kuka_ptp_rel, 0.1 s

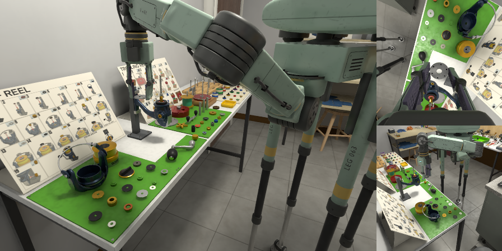R joints -17 118 72 97 60 102 38, 583 -286 246, 1 0 -100, 82 -58 1, 41. Torso joints 604. Base. Camera 791 367 431, -46 -79 -41, -87 50 1

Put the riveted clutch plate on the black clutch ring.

PTP_REL {A1 2.29, A2 0.82, A3 -1.39, A4 -0.67, A5 -0.77, A6 1.42, A7 -8.19}
GRIP(34.9)
